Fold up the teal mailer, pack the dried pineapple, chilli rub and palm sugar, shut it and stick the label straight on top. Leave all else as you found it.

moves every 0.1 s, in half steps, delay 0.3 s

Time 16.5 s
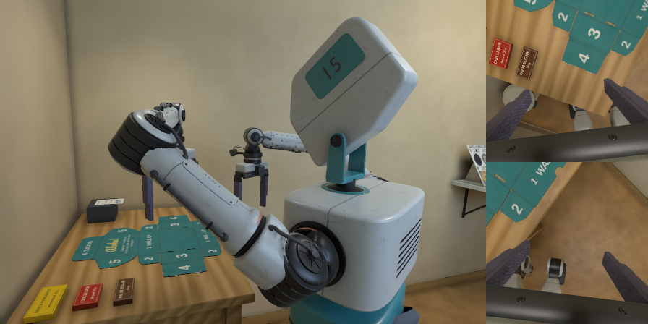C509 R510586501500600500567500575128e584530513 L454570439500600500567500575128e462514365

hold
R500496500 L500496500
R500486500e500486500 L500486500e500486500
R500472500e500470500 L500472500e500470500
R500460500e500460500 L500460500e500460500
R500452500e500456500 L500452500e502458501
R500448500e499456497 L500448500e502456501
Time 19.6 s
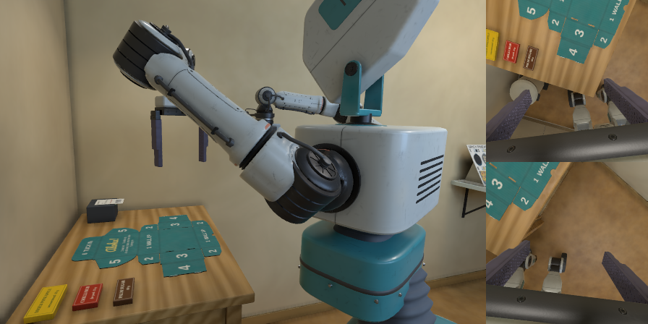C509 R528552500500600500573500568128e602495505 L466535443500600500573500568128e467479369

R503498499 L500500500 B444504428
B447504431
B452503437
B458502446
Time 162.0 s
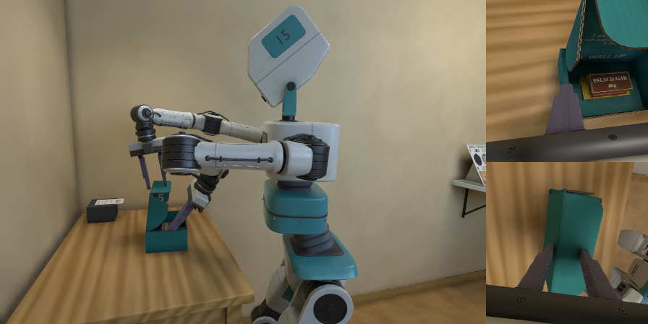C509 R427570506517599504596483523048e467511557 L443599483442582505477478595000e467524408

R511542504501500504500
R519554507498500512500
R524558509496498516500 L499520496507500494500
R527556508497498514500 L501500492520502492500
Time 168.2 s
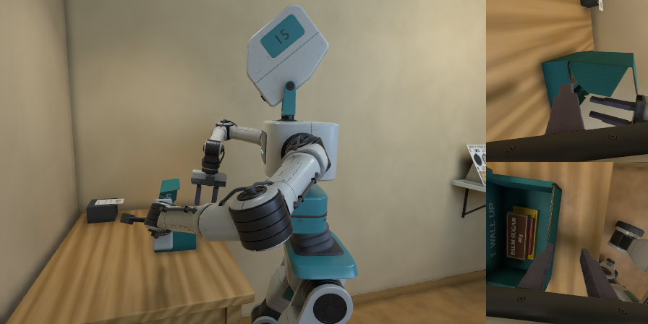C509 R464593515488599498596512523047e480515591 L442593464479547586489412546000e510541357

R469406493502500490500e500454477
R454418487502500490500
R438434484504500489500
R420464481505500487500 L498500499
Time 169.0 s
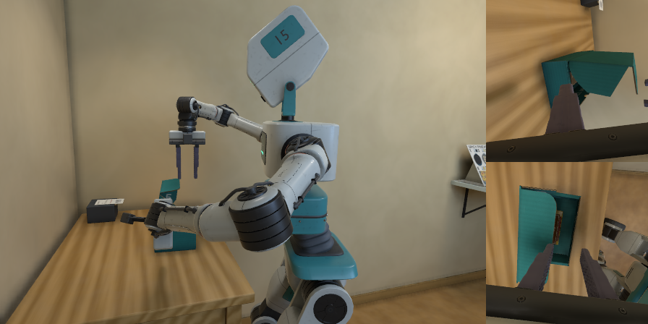C509 R445560511503600501597497524047e474503575 L442593464479547586489412546000e510541357

R476504496
hold
hold
hold
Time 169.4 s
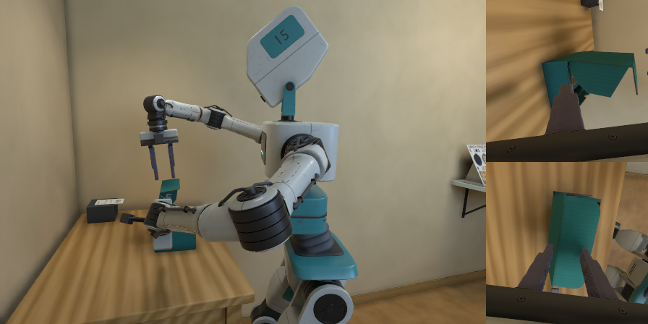C509 R429560507511599503596488524047e470505562 L442593464479547586489412546000e510541357

L500500500
hold
L500498500
R500500500501500498500
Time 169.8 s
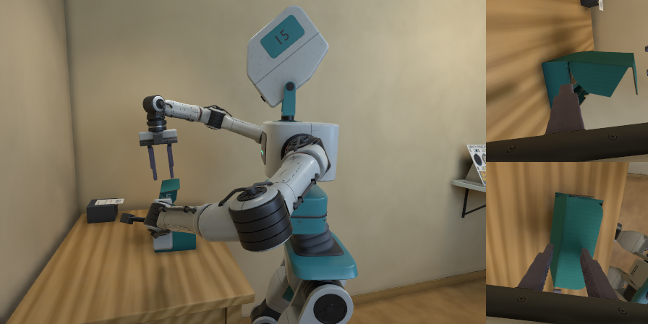C509 R429560507510599503597490524047e470504562 L442592464479547586489412546000e510541357

hold
hold
L508488531
L515478559
L508480565
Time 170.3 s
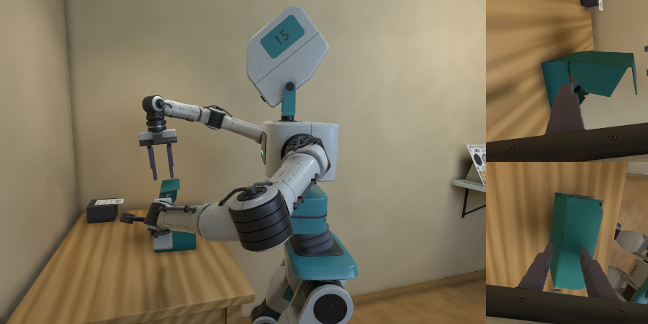C509 R429560507511599503597489524047e470504562 L442592464480547586489412546000e510541357

L499488555
L495496549
L491502543
L484514532
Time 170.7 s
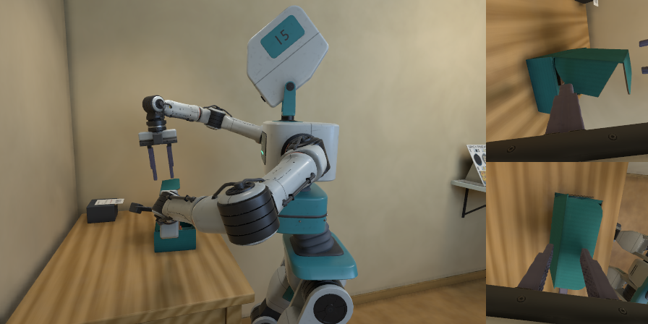C509 R429560507511599503597489524047e470504562 L444588476479547586489412546000e503540361

L482530521e475512521
L481540506
L482542498
L489534496
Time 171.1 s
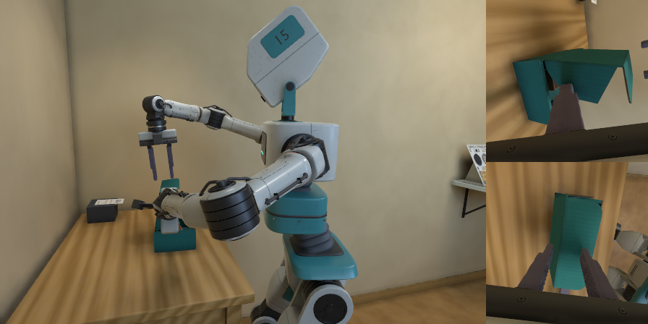C509 R429560507511599503597489524047e470505562 L441592484480547586489412546000e496542366

L494522498
L500514500
L500514500
hold
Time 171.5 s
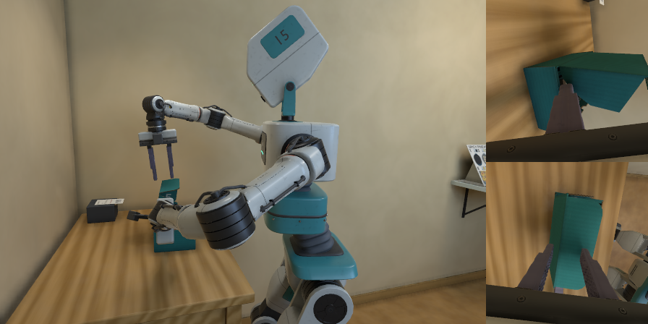C509 R429560507511599503597489524047e470504562 L438598483480547586489412545000e496547368

L500514500
hold
hold
R502528501501502496500
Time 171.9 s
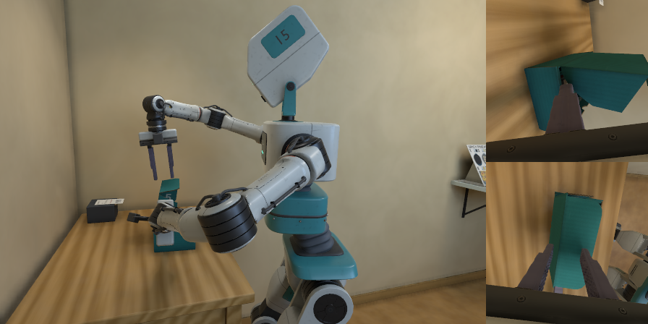C509 R429560507510599503597489524047e470505562 L438599483479546586489411545000e496548368

R504552501501502492500
R510548502502500490500
R518528504503500492500
R524520504501500496500
R525520507
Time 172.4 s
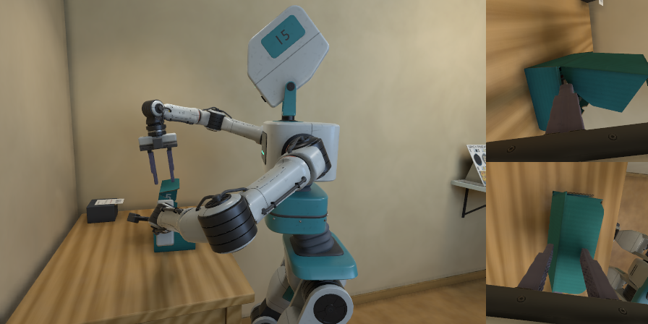C509 R430567507514599504596485523047e468509562 L438599483479546586489411545000e496548368

R523520506
R521522506
R519528505500500500500e504504518
R515534505499500504500
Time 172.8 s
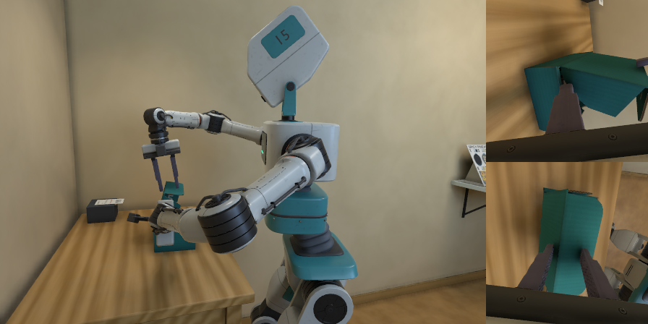C509 R436571508516599505596483523047e469510566 L438599483479546586489411545000e496548368

R513536505498500512500
R513536505496500516500
R509524503
R502512501499500504500
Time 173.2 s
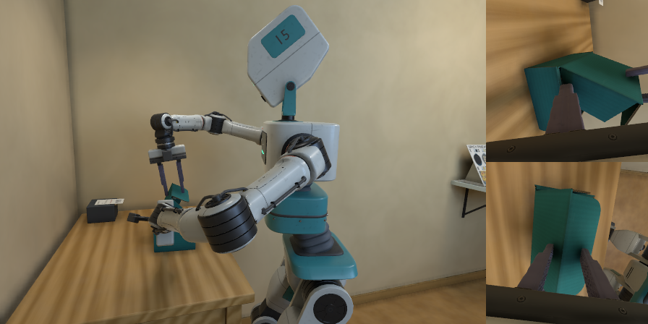C509 R440577509513599504596486523048e470511572 L438599483479546586489411545000e496548368

R497506501500500500500
hold
R499506502500500500500 L500514500498500499500
R504512501499500508500 L501512498510502502500
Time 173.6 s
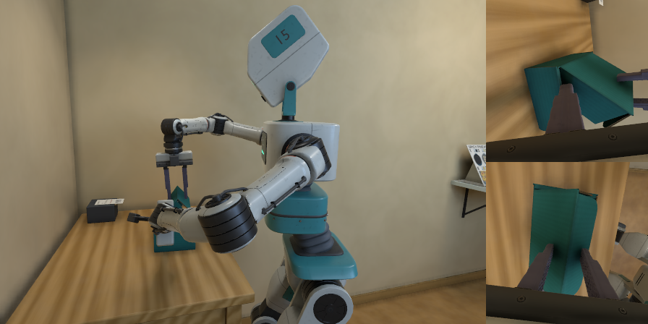C509 R441580510506600502597494523048e472512575 L438599483479546586489411545000e496548368

R506520502498500518500 L501512498522502504500
R508522503496500522500 L501512496528500506500
R509524503494500523500 L501512496526500505500
R511530506493500530500 L501512498516500504500
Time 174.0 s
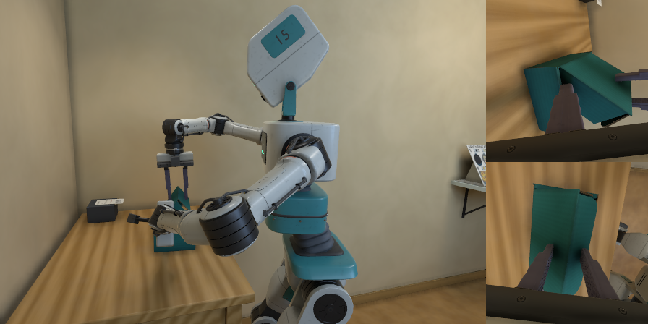C509 R442582510502600501597498523048e473512578 L438598483479540589491408539000e501555368

R512534507493500536500
R513534505491500535500 L501512498496498499500
R513532505493500530500
R513530505496500524500
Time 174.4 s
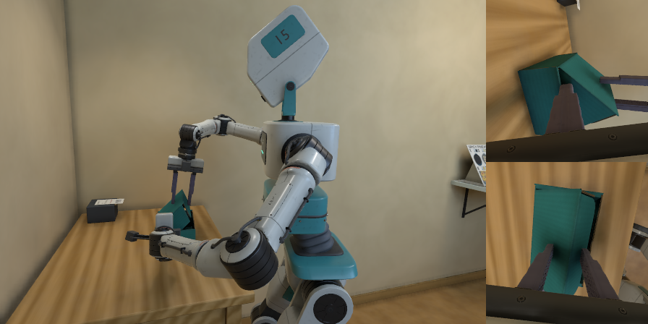C509 R445587510481598496595520523048e477514587 L438598483478522595495403522000e507566370

R514526503496500518500
R510516502
hold
hold
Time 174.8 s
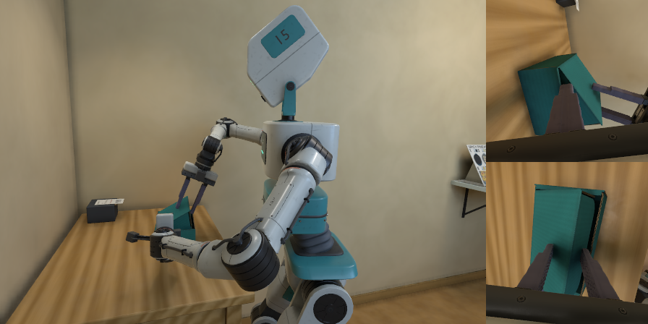C509 R448593511459591491588542521048e479518591 L438598483478523595495403522000e507565369

R500502500500500500500
R500502500500500500506
R506504502
R511508504
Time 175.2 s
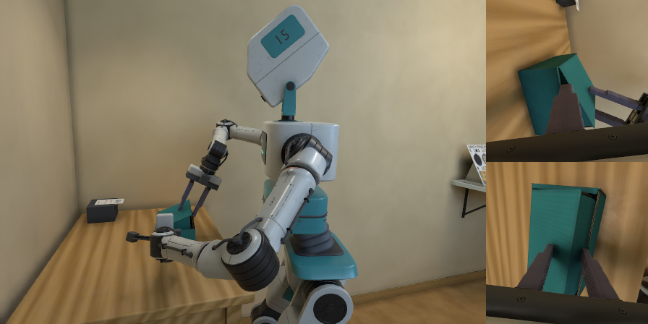C509 R449594511457590491588544520048e479518591 L438598483478523595495403523000e507565369

R518516504e500502500
R519522505e499504497
R514528503
R506530502
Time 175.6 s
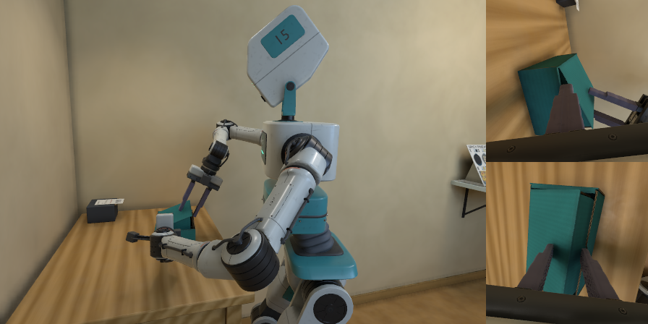C509 R450595512457590491587544520055e479519592 L438598483478523595495403523000e507565369

R500528500
R498524499
R496518501
R496512501
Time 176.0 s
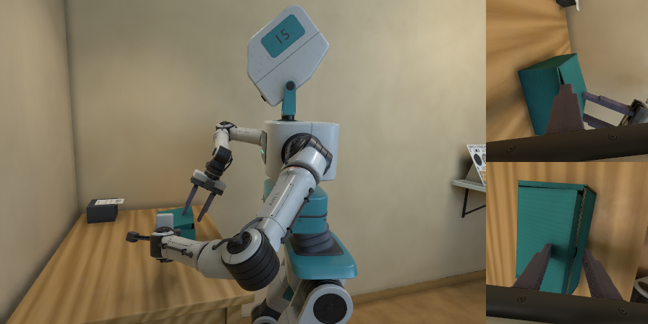C509 R453601512457590491587544521054e479522591 L438598483478523595495403523000e507565369

hold
R498504499
hold
hold
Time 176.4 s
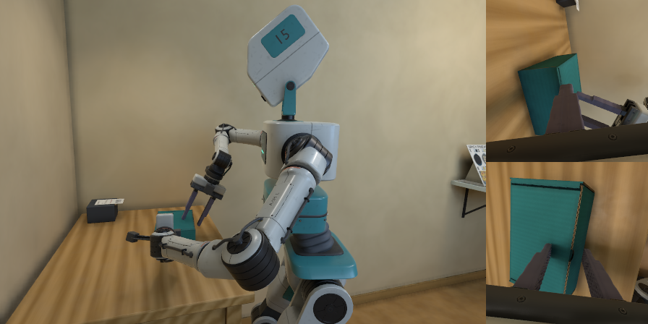C509 R453604512457590490588544520054e479523591 L438598483478523595495403523000e507565369

R497456501 L501502498
R491412507 L501490496494500498500
R476402525499500502500 L503482486482500498500
R458420546498500506500 L507478475470498495500
R441442563498500510500e560480558 L507478470463496495500e472388471
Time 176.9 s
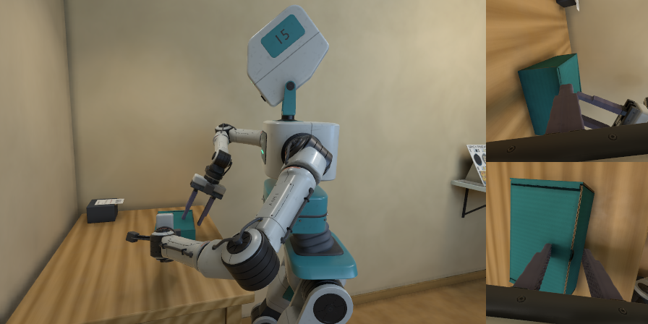C509 R452598513457590490588544520054e480518593 L438598483478524595494403523000e506563369

R430460575498500510500e560494556 L507480470462496494500
R426468575498500510500e559502554 L507482469462496494500
R425468577498500512500 L511484470463496495500
R427468578498500512500 L513484471464496493500
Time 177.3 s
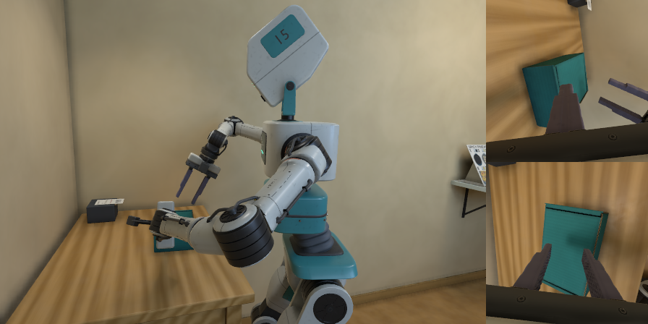C509 R442582523453588489585548520054e492514605 L440594477477545586491411544000e501542363

R433468572498500512500 L515484471462496493500
R458480544 L514486473462494494500
L517488472463494495500
R498500499 L518486473463496495500
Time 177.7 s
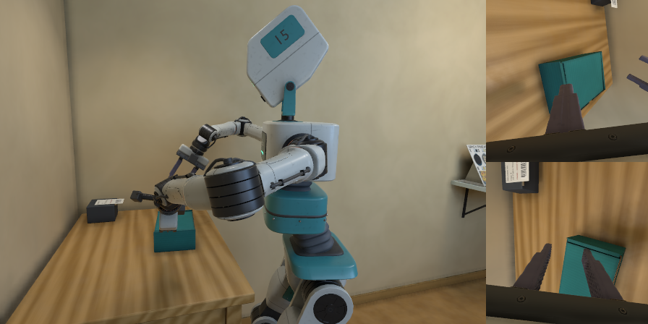C509 R426575540446583487581555519054e503516613 L442590471477567570486426566000e498527363

L518486473463496495500
L516486474463496495500
L518488475466496494500e473454533
L512492483478498496500
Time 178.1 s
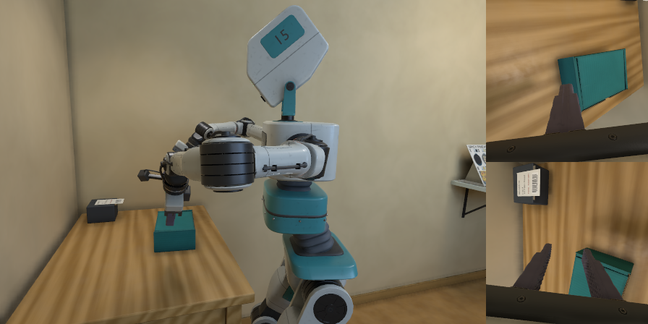C509 R422573544444582487580557519054e504516613 L446587465477585548481448583000e494518367

hold
R500500500
hold
hold
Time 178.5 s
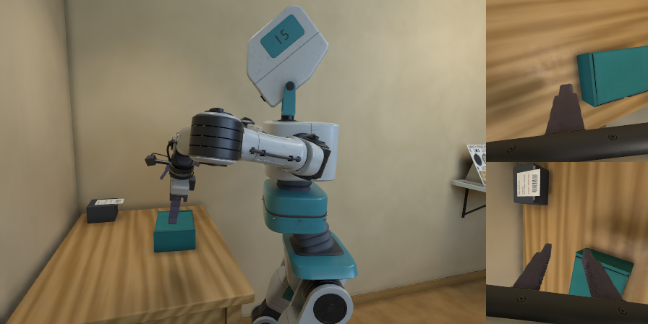C509 R422573544444582487580557519054e504516613 L449584460479593529478466592000e490511371

hold
L499502502
hold
hold
hold
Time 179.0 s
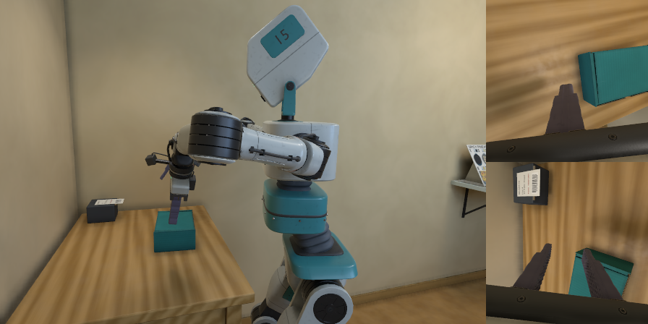C509 R422573544444582488580557519054e504516613 L449585460479593529478466592000e490512371

R501502498498500499500
R503506491492502497500
R506512477484504492500
R509518458473506488500
R510522442462508482500
R513520428449514475500e492512497
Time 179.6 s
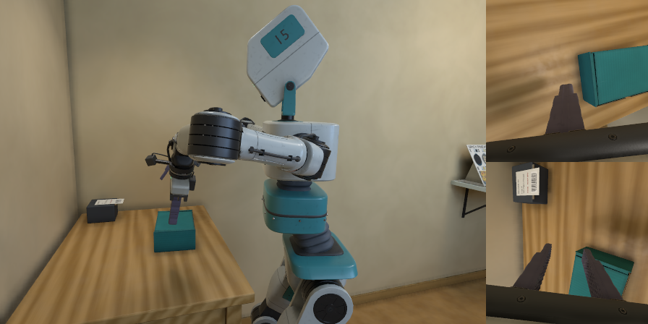C509 R423574542446583485581556516054e504517613 L449585461479593529478466592000e490512371

R511512419438520471500e494510498
R504500414431526468500
R490486416424534464500
R472474426418542462500e492530497
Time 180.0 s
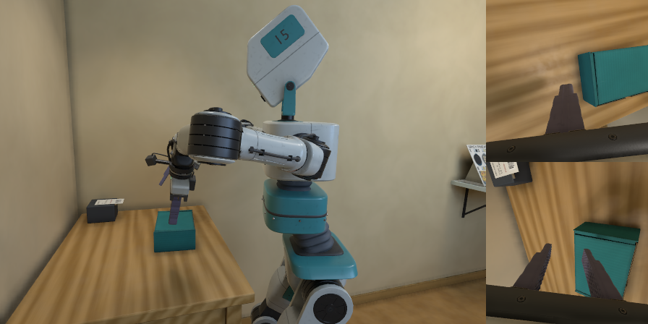C509 R425578529456582462589544492054e502519613 L449585461479593529478466592000e490512371

R450462444415552458500e494530498
R428458470413560458500e496530499
R408462502413566458500e495532496
R390474539416570457500e497534497
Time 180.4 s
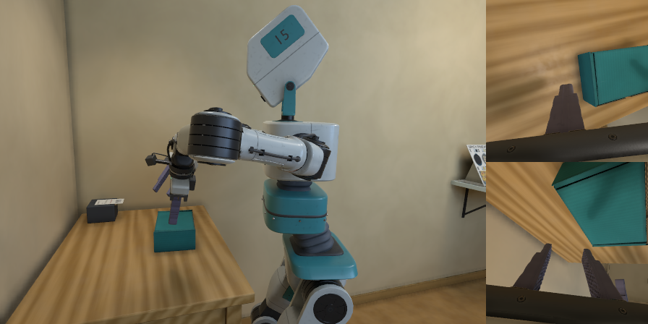C509 R421575512461561431588501452054e500525612 L449585460479593529478466592000e490512371

R383494570420574456500
R387516599428576459500
R400538621435576461500
R417556634442576466500e501530496
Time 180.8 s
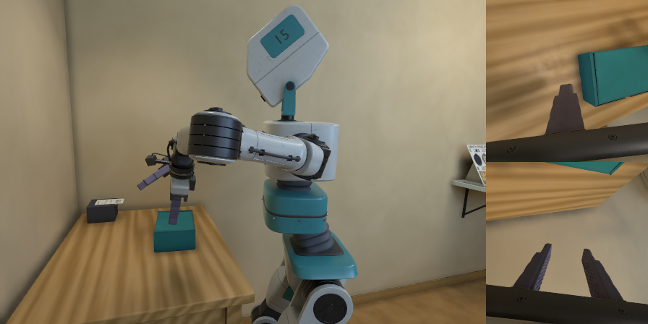C509 R400568515439531427547439436054e498533611 L449585460479593529478466592000e490512371

R438570635452572470500e503530497
R460576628459564472500
R479572611468554476500
R490562590475544480500
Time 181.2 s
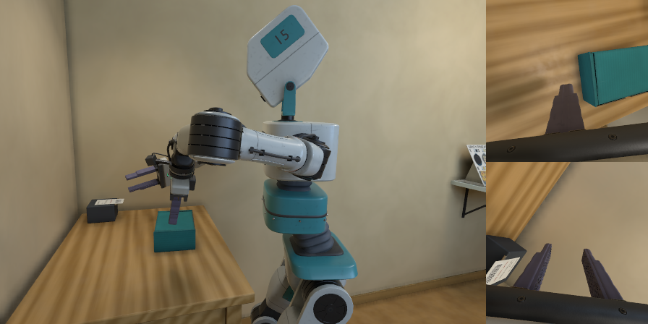C509 R380577541413523457494407463054e499539610 L449585461479593529478466592000e490512371

R498548565484532486500
R500530540490520492500
R502514518
hold
